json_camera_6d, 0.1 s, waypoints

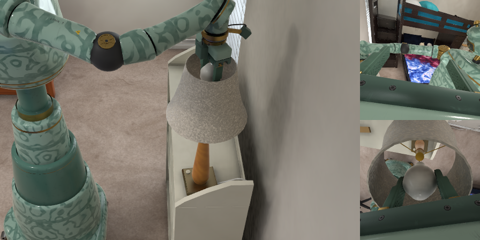R 83 -122 1379, -4 72 69, 45 64 -63, 55. L -102 -667 1343, -28 71 -64, -96 -23 16, 110. Camera 1339, 3 -71 -70
{"right": {"position": [0.083, -0.122, 1.379], "rotation": [0.894, -0.283, 0.348, 0.446, 0.635, -0.630], "gripper": 0.055}, "left": {"position": [-0.102, -0.667, 1.343], "rotation": [0.035, -0.661, -0.749, -0.960, -0.231, 0.159], "gripper": 0.110}}

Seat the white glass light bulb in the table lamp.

{"right": {"position": [0.081, -0.102, 1.399], "rotation": [0.891, -0.287, 0.353, 0.453, 0.626, -0.634], "gripper": 0.049}, "left": {"position": [-0.102, -0.666, 1.344], "rotation": [0.034, -0.661, -0.749, -0.960, -0.231, 0.160], "gripper": 0.110}}
